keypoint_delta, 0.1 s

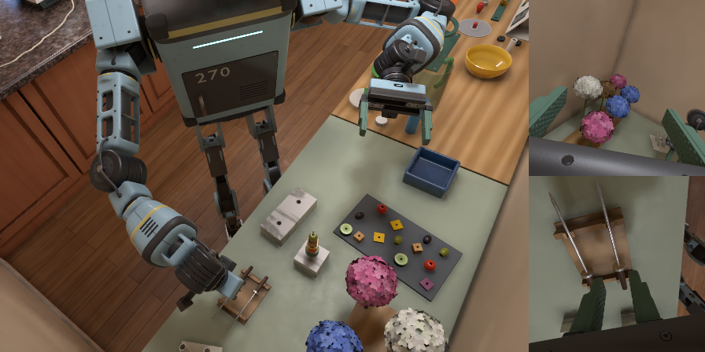R -144 887 340, 16 96 24, -82 -1 58, 28. L 214 558 504, -19 7 -98, -98 -9 18, 110. Base. Camera 972, -6 80 59, 100 7 0

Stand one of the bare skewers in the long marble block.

R500501500500500500500500500 L500500500 B500500500
